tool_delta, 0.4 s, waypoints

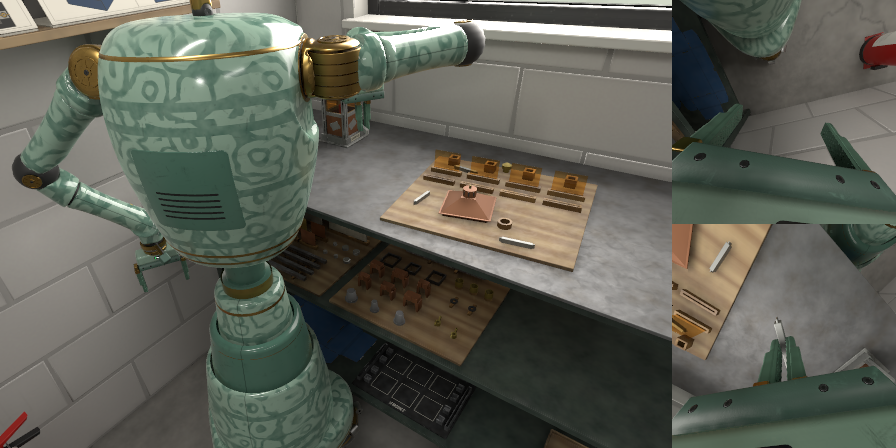R 51 457 1206, 2 100 -6, -96 0 -27, 8. L -559 851 1049, -1 100 1, -91 -1 -42, 110. Base. Camera 1497, -3 54 84, 100 6 0

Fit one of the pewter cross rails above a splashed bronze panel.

R391596469497501549492 L500500500 B500500500
